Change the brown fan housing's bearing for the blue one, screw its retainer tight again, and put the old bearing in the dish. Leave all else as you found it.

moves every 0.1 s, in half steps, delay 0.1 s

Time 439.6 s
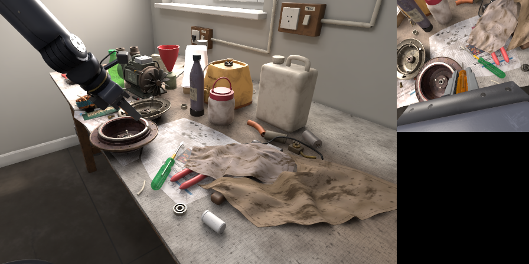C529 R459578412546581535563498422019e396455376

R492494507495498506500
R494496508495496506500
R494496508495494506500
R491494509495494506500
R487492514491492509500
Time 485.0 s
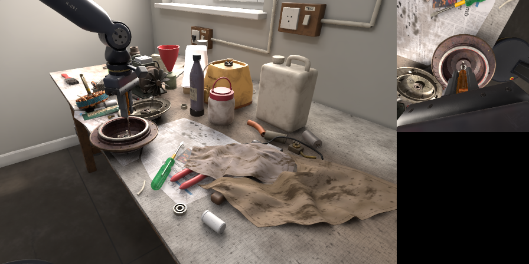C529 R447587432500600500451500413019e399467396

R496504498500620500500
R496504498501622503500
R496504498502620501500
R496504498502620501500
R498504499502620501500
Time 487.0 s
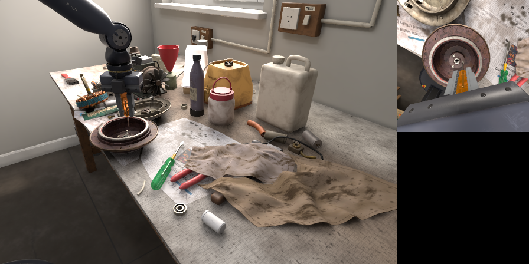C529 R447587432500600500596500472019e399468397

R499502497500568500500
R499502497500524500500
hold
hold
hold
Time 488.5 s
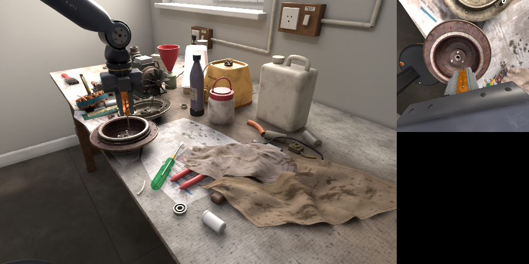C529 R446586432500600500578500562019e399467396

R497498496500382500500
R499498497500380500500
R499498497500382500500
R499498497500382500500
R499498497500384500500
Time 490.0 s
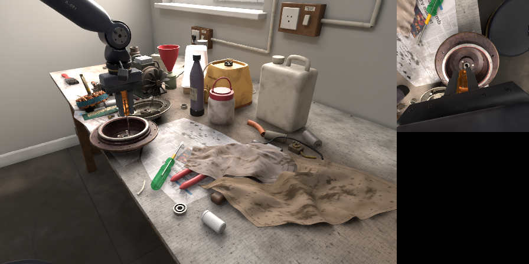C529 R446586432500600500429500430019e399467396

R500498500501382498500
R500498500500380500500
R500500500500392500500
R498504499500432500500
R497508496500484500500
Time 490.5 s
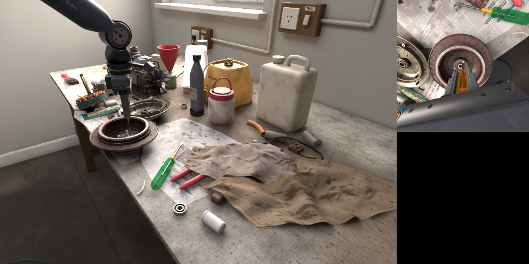C529 R447586432500600500530500404019e399467396

R499506497500546500500
R499504497500594500500
R497504496500614500500
R497506496500620500500
R497506496502620501500
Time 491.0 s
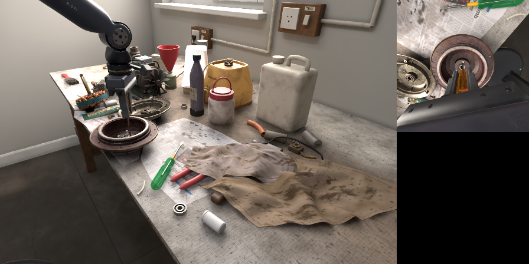C529 R447587432500600500483500401019e399468396

R497504496502620501500
R496504498502620501500
R496506498499620502500
R496506498499622502500
R496506498502620501500
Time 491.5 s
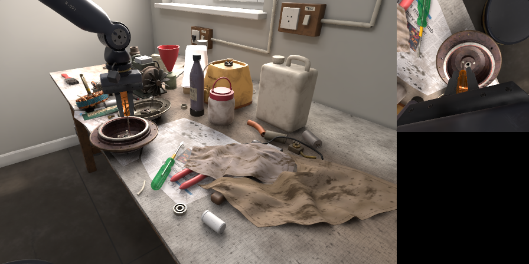C529 R446587431500600500401500483019e399468396

R496506498502620501500
R497506501502620501500
R497506501502620501500
R497504501502620501500
R499504502502622501500
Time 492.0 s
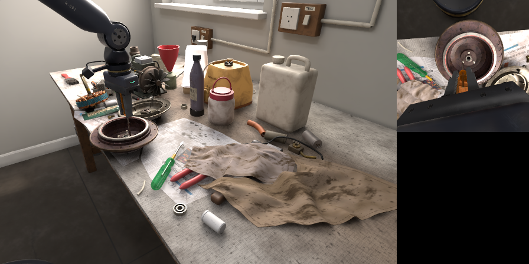C529 R446587432500600500442500582019e399467396

R499504502502620501500
R499504502502620501500
R500504500503620499500
R500504500501618498500
R500504500500622500500
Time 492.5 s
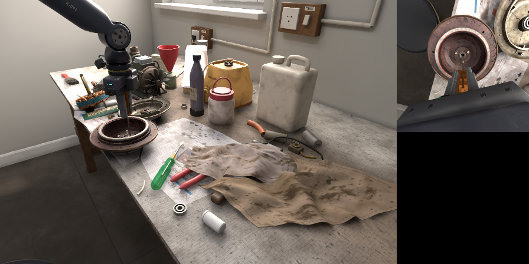C529 R446587432500600500548500588019e399468397

R500504500502622501500
R500504500503622499500
R501504498501620498500
R501504498500620500500
R501504498500622500500
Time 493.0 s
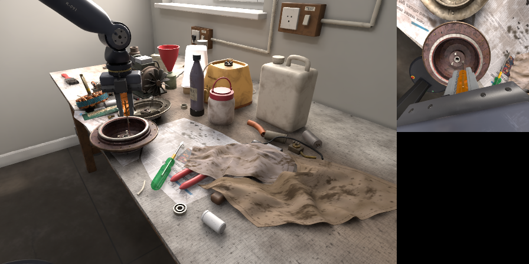C529 R446587432500600500600500506019e399468397

R501504498500614500500
R499504497500570500500
R499504497501526498500
hold
R498504499500502500500
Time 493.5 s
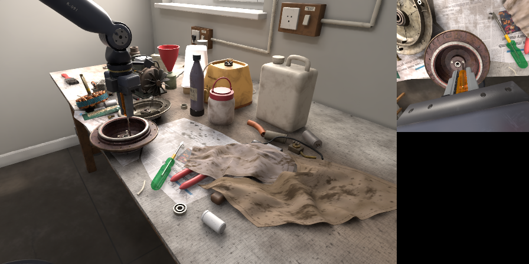C529 R447587432500600500577500436019e399468397

hold
hold
R499500497
R499494497500492500500
R498494499500452500500
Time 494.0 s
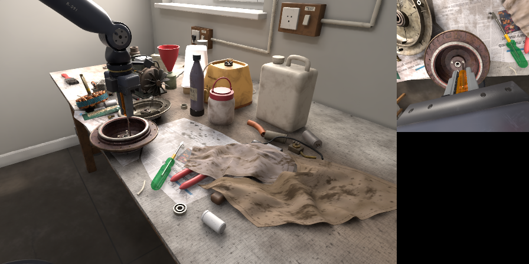C529 R447587432500600500577500436019e399468396

R498494499500406500500
R498496499500386500500
R498498499500382500500
R498500499500384500500
R498500499500384500500
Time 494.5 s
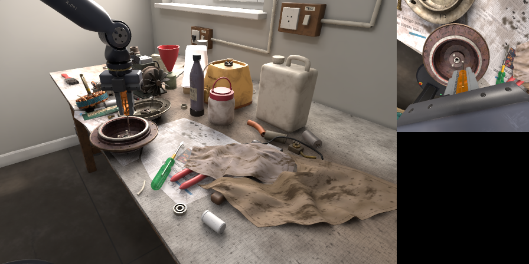C529 R446586432500600500597500523019e399467397

R497498496502382501500
R497498496500382500500
R499498497500384500500
R498498499500382500500
R497498496500382500500
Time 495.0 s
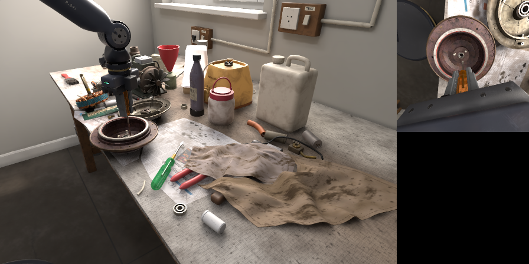C529 R446586432500600500533500594019e399467396

R497498496500382500500
R499498497500382500500
R500498496500382500500
R500498496500382500500
R501498498500382500500
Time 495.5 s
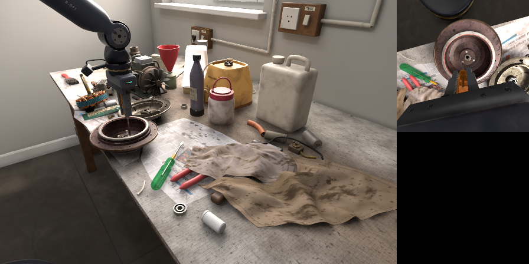C529 R446586432500600500422500563019e399467396

R501498498501382498500
R499498497501382498500
R501498498500382500500
R501498498500382500500
R501498498500382500500
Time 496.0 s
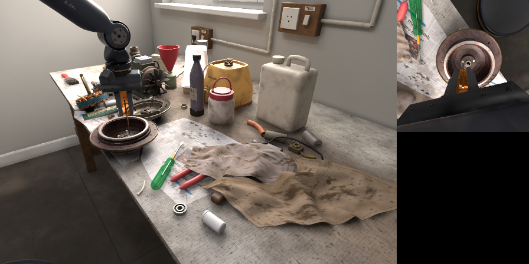C529 R446586432500600500405500468019e399467396

R500498500500382500500
R500498500500382500500
R498498499501380498500
R498498499501382498500
R498500499500392500500
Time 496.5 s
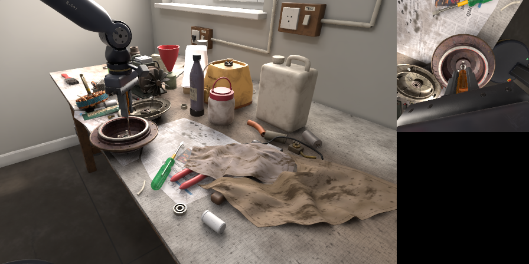C529 R447586432500600500489500401019e399467396

R501504498500432500500
R501508498500482500500
R499506497500546500500
R499506497500596500500
R497506496500614500500
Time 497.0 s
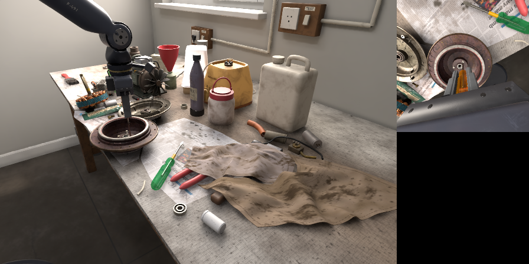C529 R447587432500600500525500403019e399468397

R497506496500620500500
R497506496500622500500
R497506496502620501500
R496506498502620501500
R496506498500620500500
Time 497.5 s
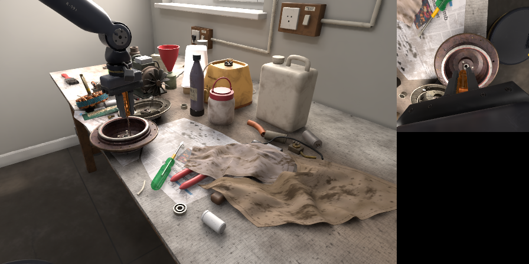C529 R447587431500600500425500433019e399468396

R496506500500620500500
R498506499502620501500
R498506499502620501500
R497506501502620501500
R497506501502622501500
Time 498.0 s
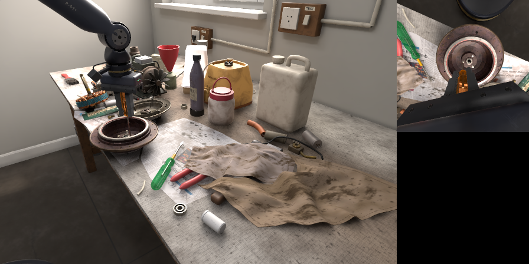C529 R446587431500600500407500538019e399468396

R497506501502622501500
R499506502502622501500
R499506502502622501500
R499506502501620498500
R499506502501620498500
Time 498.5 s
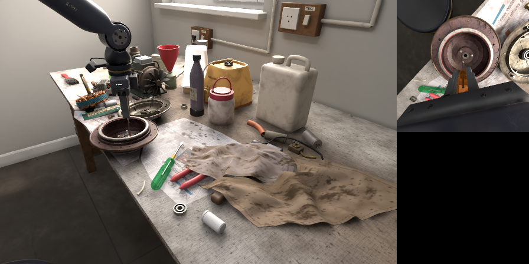C529 R446587432499600500495500600019e399468397

R500506500503622499500
R501506498503620499500
R501506498503620499500
R500506500500620500500
R501506498500622500500
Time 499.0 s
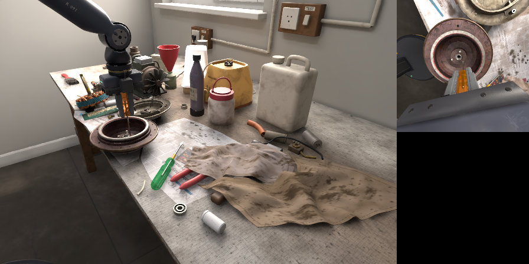C529 R446587432500600500592500539019e399468397

R501506498500620500500
R501506498500620500500
R499506497500612500500
R499506497501572498500
hold
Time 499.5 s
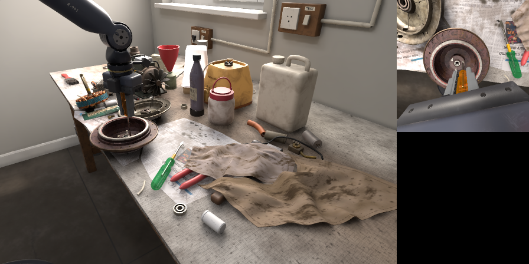C529 R447587432500600500580500439019e399468397

R498506499500506500500
hold
hold
R499500497
R499494497500492500500
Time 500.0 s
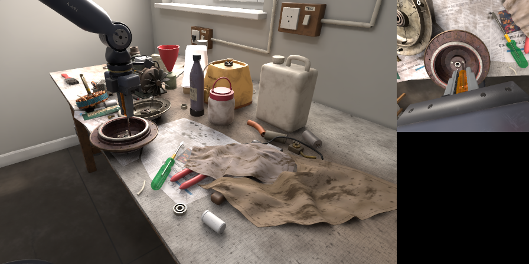C529 R447587432500600500576500436019e399468397

R498494499500452500500
R498496499500406500500
R498498499500386500500
R498498499500384500500
R496498498500382500500
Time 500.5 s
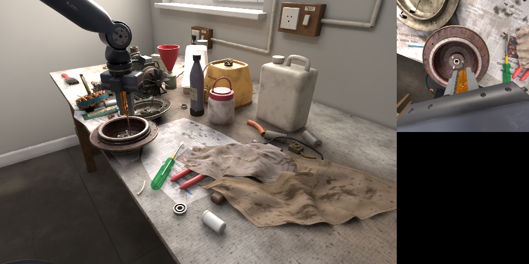C529 R447587432500600500600500500019e399468397

R496498498500382500500
R499498497502382501500
R499498497502382501500
R497498496500382500500
R497498496501380498500
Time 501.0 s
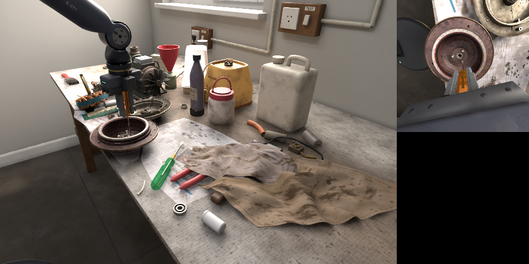C529 R446587432500600500554500584019e399467396

R499498497500382500500
R499498497500382500500
R499498497500382500500
R499498497500382500500
R499498497501382498500
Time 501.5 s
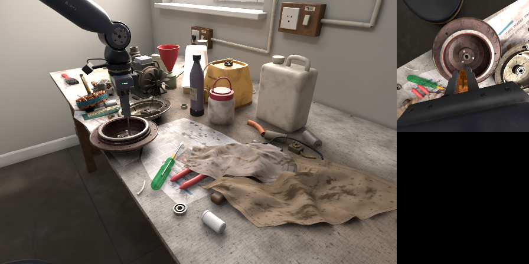C529 R446587432500600500447500585019e399467396

R499500497501384498500
R502498496500382500500
R502498496500380500500
R501498498500380500500
R500498500501382498500
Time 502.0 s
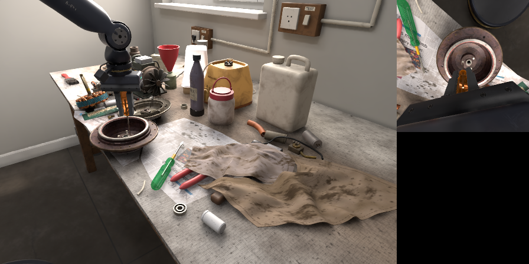C529 R446587431500600500401500489019e399467396

R500498500501382498500
R499498497500382500500
R498498499500382500500
R500498500501382498500
R500498500501380498500
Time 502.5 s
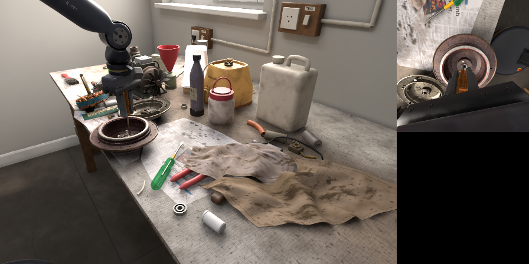C529 R447587432500600500466500406019e399467396

R500500500500392500500
R498504499500430500500
R499508497500484500500
R499506497500546500500
R499506497500596500500
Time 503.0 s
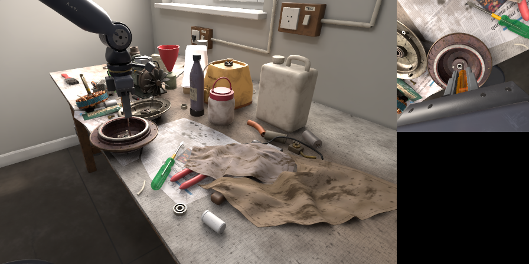C529 R447587432500600500538500408019e399468397

R497506496500616500500
R497506496500620500500
R497506496500620500500
R496506498502622501500
R496506498502622501500
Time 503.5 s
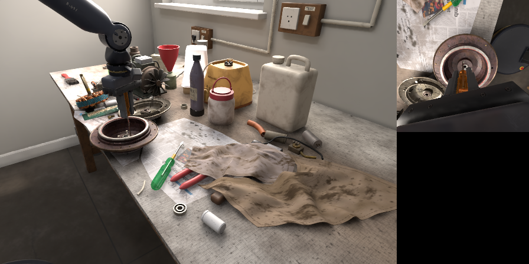C529 R447587432501600500443500418019e399468396

R496506498502622501500
R496506500501622503500
R497506501502620501500
R496506500502620501500
R497506501502620501500
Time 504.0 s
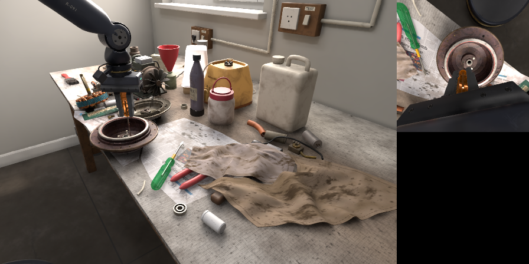C529 R446587431501600499404501528019e399468397

R497506501502620501500
R497506501502620501500
R497506501503622499500
R499506502503620499500
R499506502503618499500
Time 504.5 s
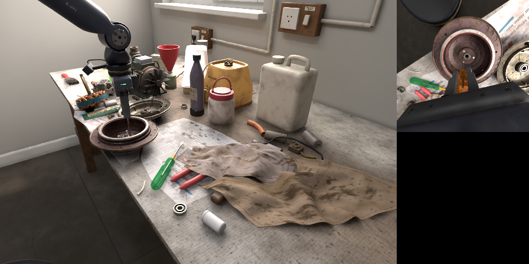C529 R446587432500600499473501596019e399468397

R499506502502620501500
R502506501503620499500
R502506501503620499500
R500506500503622499500
R500506500501622498500
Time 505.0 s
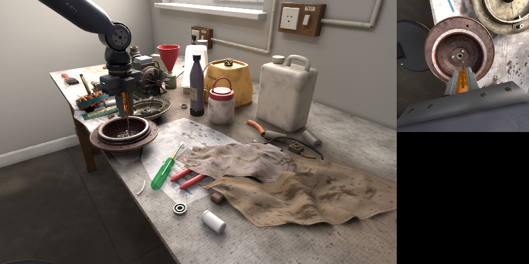C529 R446587432500600500574500568019e399468397

R501506498500620500500
R501506498500620500500
R501506498501622498500
R499506497501614498500
R499506497500572500500
